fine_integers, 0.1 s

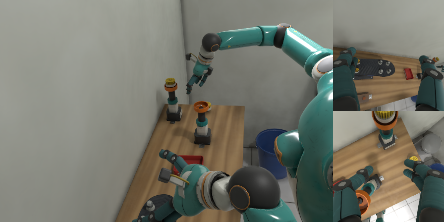R 548 -381 1002, 38 -14 -91, -30 -96 2, 64, tips 0 -41 145, 12 40 146, -12 40 146. L 416 348 1189, 83 -27 -48, -3 -90 43, 126, tips 0 75 145, 12 -74 147, -12 -74 147. Base. Camera 198 722 1650, 34 -76 -55, -93 -34 -11
54806,-38074,100194,29656,-4431,6199,6389,0,-4109,14536,1152,3992,14641,-1151,3987,14645,41585,34829,118875,23891,2536,12966,12610,0,7514,14544,1151,-7410,14652,-1151,-7410,14652,0,0,0

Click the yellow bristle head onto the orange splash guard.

54633,-42497,97326,29271,-5512,6364,6407,0,-4133,14537,1151,3969,14643,-1151,3964,14648,41579,34826,118883,23891,2539,12969,12610,0,7515,14544,1151,-7410,14652,-1152,-7410,14652,0,1,1
